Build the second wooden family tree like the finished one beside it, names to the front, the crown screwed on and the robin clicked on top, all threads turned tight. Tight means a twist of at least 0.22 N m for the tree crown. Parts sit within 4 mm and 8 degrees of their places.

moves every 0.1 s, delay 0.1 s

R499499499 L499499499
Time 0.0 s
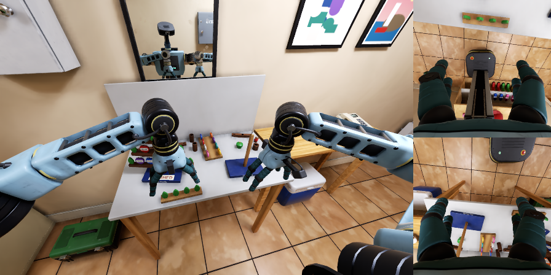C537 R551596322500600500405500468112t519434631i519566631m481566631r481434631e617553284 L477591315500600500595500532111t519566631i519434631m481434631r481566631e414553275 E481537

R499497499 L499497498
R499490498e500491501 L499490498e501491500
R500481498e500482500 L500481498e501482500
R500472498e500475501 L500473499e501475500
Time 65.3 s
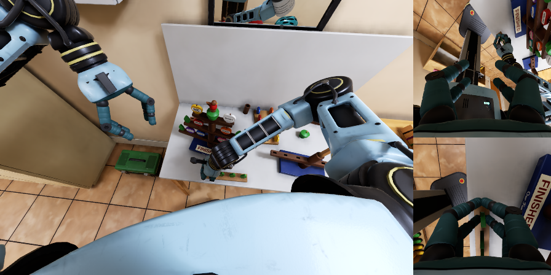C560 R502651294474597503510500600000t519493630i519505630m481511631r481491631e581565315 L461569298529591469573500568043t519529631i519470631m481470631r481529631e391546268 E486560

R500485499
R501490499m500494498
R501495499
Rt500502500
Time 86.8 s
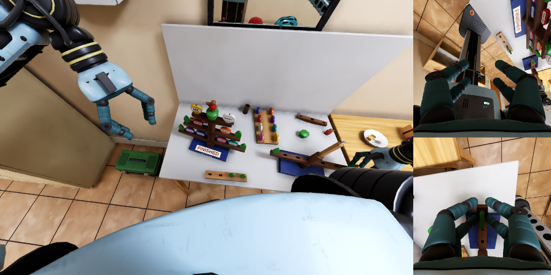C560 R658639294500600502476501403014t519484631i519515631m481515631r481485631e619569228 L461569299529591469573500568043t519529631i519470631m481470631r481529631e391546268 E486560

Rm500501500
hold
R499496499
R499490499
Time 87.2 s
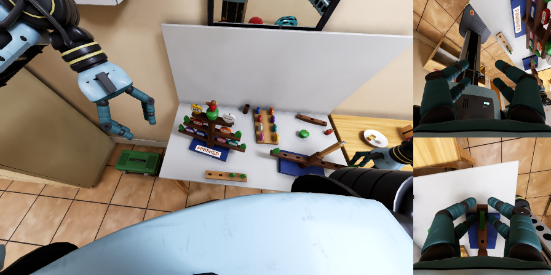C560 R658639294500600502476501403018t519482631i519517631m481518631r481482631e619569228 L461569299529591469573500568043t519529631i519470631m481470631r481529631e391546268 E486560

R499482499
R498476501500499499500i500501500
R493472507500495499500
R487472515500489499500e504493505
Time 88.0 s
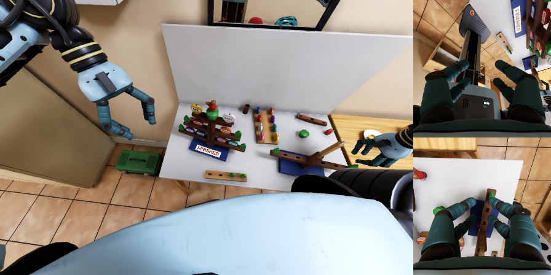C560 R650625305502600501502501400019t519482631i519518631m481518631r481482631e622564234 L461569299529591469573500568043t519529631i519470631m481470631r481529631e391546269 E486560

R459503548500465498500e509494535
R458507548501466498500
R459511548502467498500
R459513547502467498500
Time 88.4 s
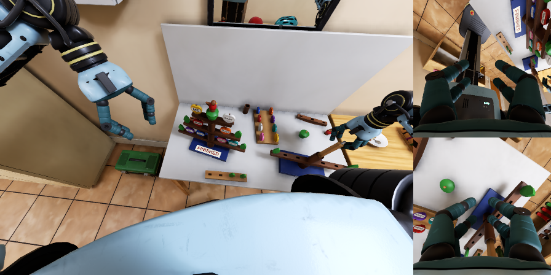C560 R637626320504600502539500408019t519482631i519518631m481518631r481482631e625562244 L461569299529591469573500568043t519529631i519470631m481470631r481529631e391546268 E486560

R459514547502468498500
R458514547503469498500
R458514547503470498500
R458515546504470498500
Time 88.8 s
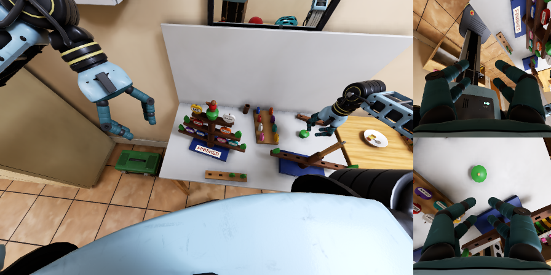C560 R623631338505600505572500431019t519482631i519518631m481518631r481482631e626556261 L461569298529591469573500568043t519529631i519470631m481470631r481529631e391546268 E486560

R458516546504470499500
R458517545505470499500
R461517543506472499500e478499546 Le500500501
R464518539506475499500
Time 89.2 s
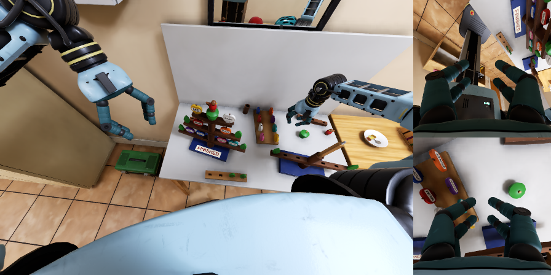C560 R608637355504599510593500463019t519482631i519518631m481518631r481482631e620551281 L461569298529591469573500568043t519529631i519470631m481470631r481529631e391545268 E486560

R471518530505480499500
R478516522504485500500
R488512513503491500500
R494508506
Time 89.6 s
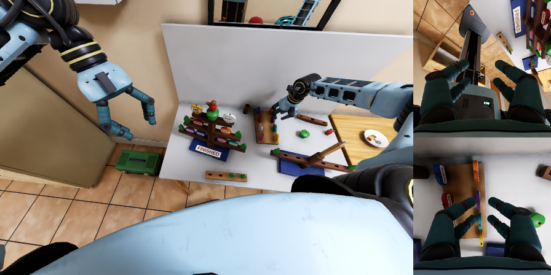C560 R596644368502599516600500491019t519482631i519518631m481518631r481482631e612553294 L461568298529591469573500568043t519529631i519470631m481470631r481529631e391545268 E486560

R499504501
hold
hold
R499499499
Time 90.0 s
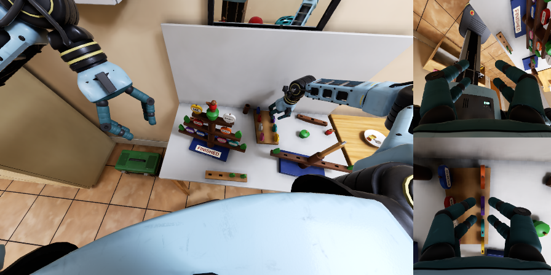C560 R595646369501598517600500493019t519482631i519518631m481518631r481482631e612553295 L461568298529591469573500568043t519529631i519470631m481470631r481529631e391545268 E486560

R499499499
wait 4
R499501499
R499504499
R500509498
R500513498
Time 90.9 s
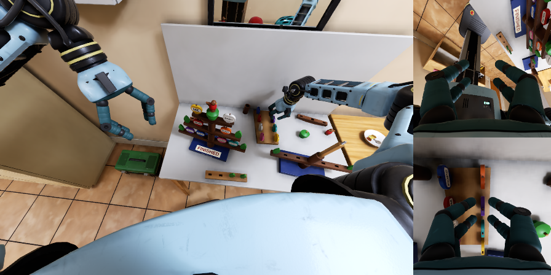C560 R595647369501598517600500493019t519482631i519518631m481518631r481482631e611553295 L461568298529591469573500568043t519529631i519470631m481470631r481529631e391545268 E486560

R500516498
R500516498
R500513499
R500508499
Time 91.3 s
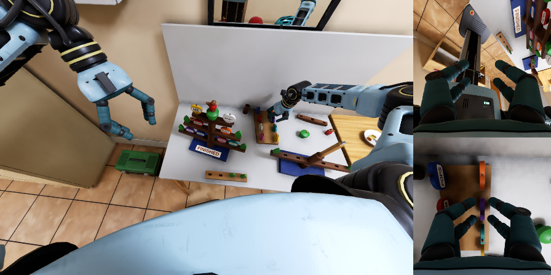C560 R595653369501598517600500493019t519482631i519518631m481518631r481482631e610555297 L461568298529591469573500568043t519529631i519470631m481470631r481529631e391545268 E486560

R499504498
R499501498
hold
Rt500505500i500494500m500495500r500505500
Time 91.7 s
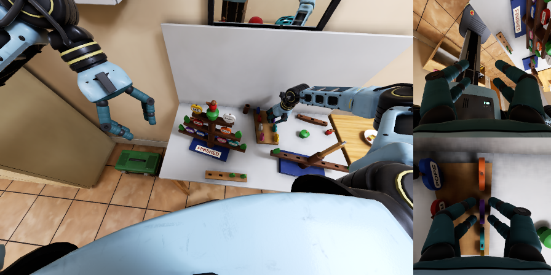C560 R595655369501598517600500493019t519482631i519518631m481518631r481482631e609557298 L461568298529591469573500568043t519529631i519470631m481470631r481529631e391545268 E486560

hold
Rt500505500m500495500r500505500
Rt500505500i500494500m500495500r500505500
Rt500505500i500494500m500495500r500505500
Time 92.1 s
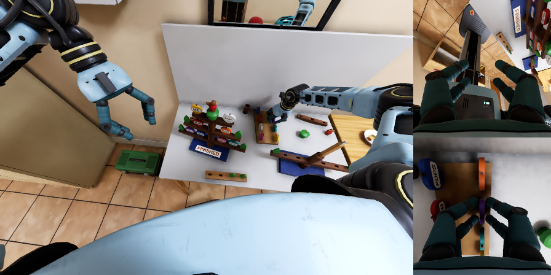C560 R595655369501598518600500493009t519488631i519513631m481513631r481487631e609557298 L461568298529591469573500568043t519529631i519470631m481470631r481529631e391545268 E486560

Rt500505500i500494500m500495500r500505500
Rt500502499i500497499m500498499r500502499
Rt500511494i500483491m500484492r500516492
Rt500520488i500469480m500471481r500529482
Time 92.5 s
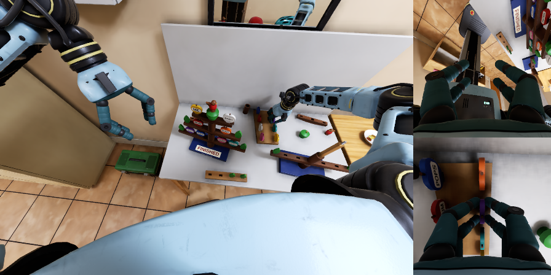C560 R595655369501598518600500493005t519490632i519511632m481511632r481489632e609556298 L461568298529591469573500568043t519529631i519470631m481470631r481529631e391545268 E486560

Rt500526484i500462471m500463473r500536473
R499498499t500525485i500463472m500464474r500535474
R499495499t500524485r500535475
R499491499
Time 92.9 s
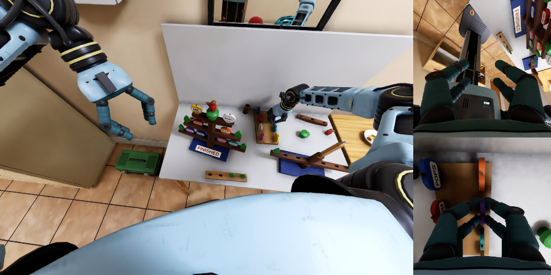C560 R595655369501598517600500493001t519492630i519509631m481509630r481491630e609556298 L461568298529591469573500568043t519529631i519470631m481470631r481529631e391545268 E486560

R499485499
R499482498
R500483498
R500487498
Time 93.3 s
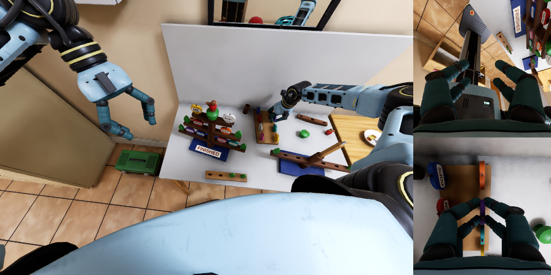C560 R595650369501598518600500493001t519492630i519509631m481509630r481491630e611554296 L461568298529591469573500568043t519529631i519470631m481470631r481529631e391545268 E486560

R500492499
hold
R499498499
hold
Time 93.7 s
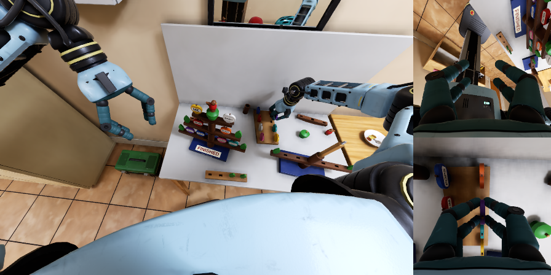C560 R595648369501598518600500493001t519492630i519509631m481509630r481491630e611554295 L461568298529591469573500568043t519529631i519470631m481470631r481529631e391545268 E486560

hold
R499493497500504500500
R499487494500509500500
R498479488501518499500
R498473480501526499500
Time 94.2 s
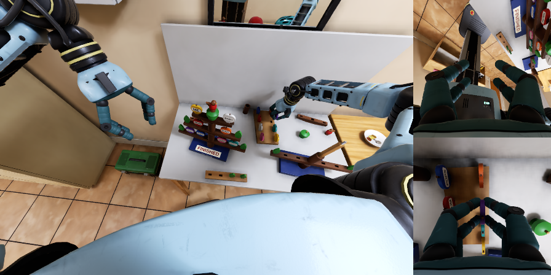C560 R595645368502598517599500486001t519492630i519509631m481509630r481491630e613553293 L461568298529591469573500568043t519529631i519470631m481470631r481529631e391545268 E486560

R496470469500535499500
R496469459500541499500
R495473450499545499500
R495478444499546500500
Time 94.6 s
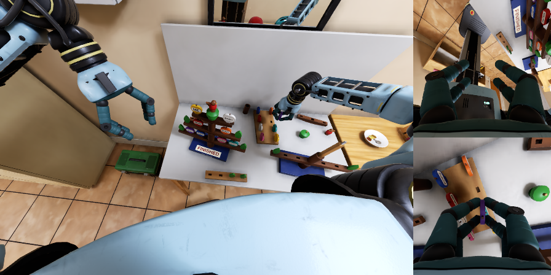C560 R594635356511598516583499445001t519492630i519509631m481509630r481491630e620551282 L461568298529591469573500568043t519529631i519470631m481470631r481529631e391545268 E486560

R495482441498546500500
R495486439497546500500
R495489439497546500500
R495492439497546500500e507506467
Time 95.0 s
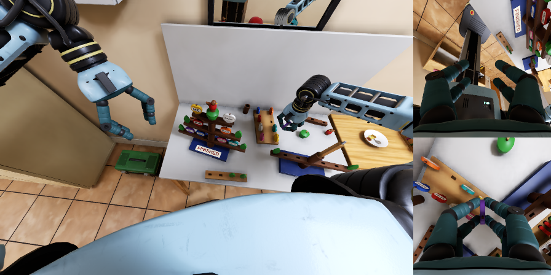C560 R593629338517598508546499411001t519492630i519509631m481509630r481491630e624552272 L461568298529591469573500568043t519529631i519470631m481470631r481529631e391545268 E486560

R495497444497543500500e506507469
R494502450498537500500
R494507461498529500500
R496509472498521500500
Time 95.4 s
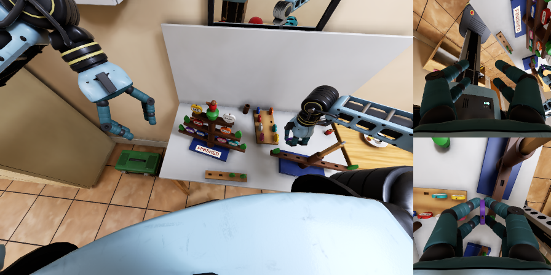C560 R591628316518598496490498401001t519492630i519509631m481509630r481491630e626555259 L461569298529591469573500568043t519529631i519470631m481470631r481529631e391546268 E486560

R497509484498512501500
R499508492
Rt500523486i500463471m500465474
R500502498500500500500
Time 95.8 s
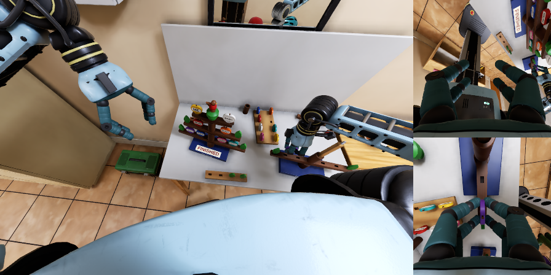C560 R590631311516598492476496403001t519492630i519509631m481509630r481491630e626555257 L461569299529591469573500568043t519529631i519470631m481470631r481529631e391545268 E486560

hold
hold
R499499499
hold
hold
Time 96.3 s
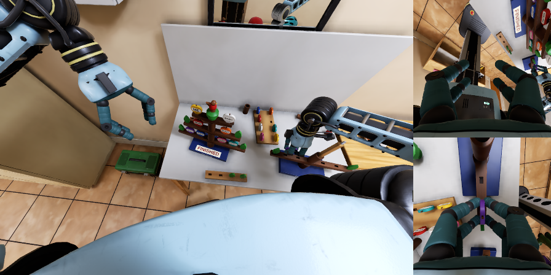C560 R590631311516598492476496403001t519492630i519509631m481509630r481491630e626555257 L461569298529591469573500568043t519529631i519470631m481470631r481529631e391545268 E486560

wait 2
R500501498
R500503498
R500507498
R499509499
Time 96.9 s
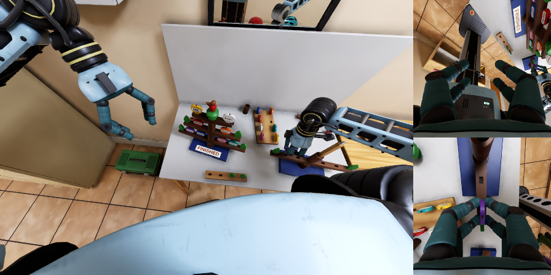C560 R591633311516598492476496403001t519492630i519509631m481509630r481491630e626555258 L461569298529591469573500568043t519529631i519470631m481470631r481529631e391545268 E486560

R499510499
R500509499
R500508499
R500506499
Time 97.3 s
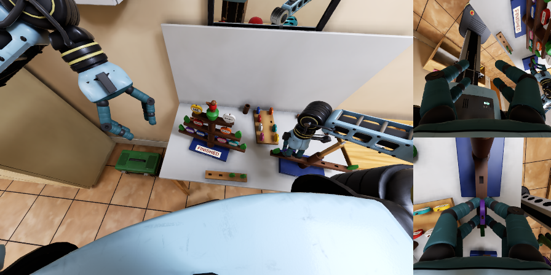C560 R591636311516598492476496403001t519492630i519509631m481509630r481491630e626554259 L461569298529591469573500568043t519529631i519470631m481470631r481529631e391545268 E486560

R499505499
R499503499
hold
hold
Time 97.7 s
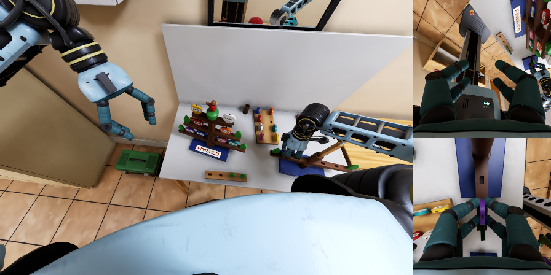C560 R590638311516598492476496403001t519492630i519509631m481509630r481491630e626554260 L461569298529591469573500568043t519529631i519470631m481470631r481529631e391545268 E486560

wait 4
R499501499
R499502499t500518491i500470480m500472482r500527483
Rt500506498i500489495m500490496r500510496
Rt500499500i500501500m500501500r500499500
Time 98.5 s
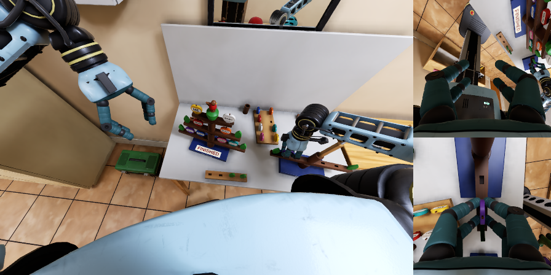C560 R590639311516598492476496403002t519491630i519509631m481509631r481491630e626554261 L461569298529591469573500568043t519529631i519470631m481470631r481529631e391545268 E486560

Rt500497500i500503500m500503500r500497500
Rt500495500i500504500m500505500r500495500
Rt500493500i500507500m500507500r500493500
Rm500505500r500495500
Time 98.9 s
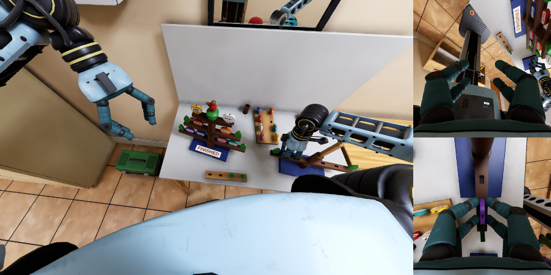C560 R590639311516598492476496403010t519487631i519513631m481513631r481487631e626554261 L461569298529591469573500568043t519529631i519470631m481470631r481529631e391545268 E486560

Ri500504500
hold
R500496499
R500491498
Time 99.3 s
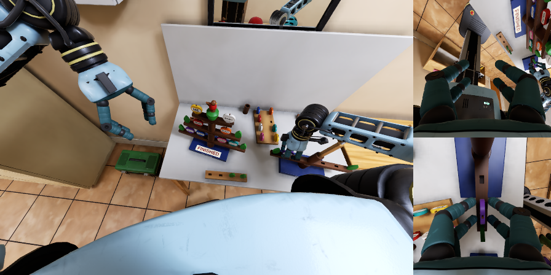C560 R590638311516598492476496403019t519482631i519518631m481517631r481483631e626554260 L461569298529591469573500568043t519529631i519470631m481470631r481529631e391545268 E486560

R500483498
R499476499
R499472503501502500500
R498471508501505501500m500501500r500499500
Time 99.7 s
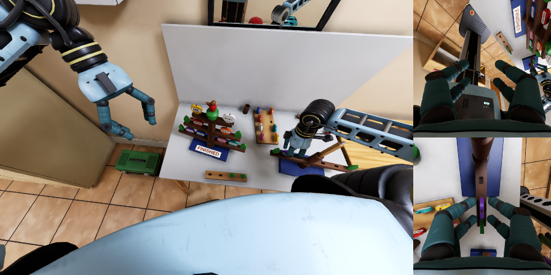C560 R590631311516598492475496403019t519482631i519518631m481517631r481483631e626554257 L461569298529591469573500568043t519529631i519470631m481470631r481529631e391545268 E486560

R496478518502510503500
R495487528502516505500
R493498540504522506500
R492506549505527507500
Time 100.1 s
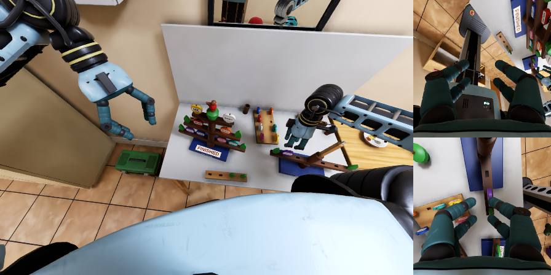C560 R589626321509599493458497409019t519482631i519518631m481518631r481482631e626554263 L461569299529591469573500568043t519529631i519470631m481470631r481529631e391545268 E486560

R491512554507530508500
R490514557509532509500
R490515557511532508500
R490515557511532507500
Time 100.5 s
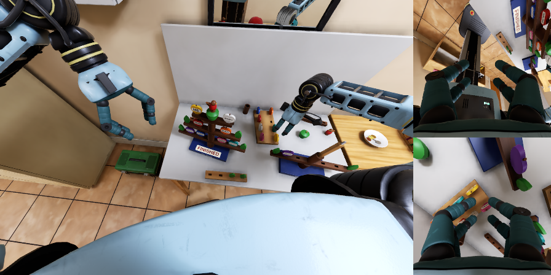C560 R586630338499600499431498428019t519482631i519518631m481518631r481482631e623552274 L461569298529591469573500568043t519529631i519470631m481470631r481529631e391545268 E486560

R490515557512532506500
R489515558513533505500
R489516558514533504500e477501538
R489516556514532503500e474501537
